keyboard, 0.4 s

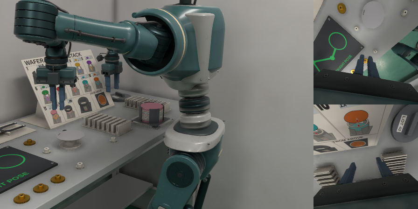R -193 427 1665, 2 100 -1, 45 0 89, 60. L -294 340 1080, 1 100 0, 100 -1 -1, 12. Base. Camera 533, 1 29 96, 100 -4 0

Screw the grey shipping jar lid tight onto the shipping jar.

R> d5 f12 w91 e9
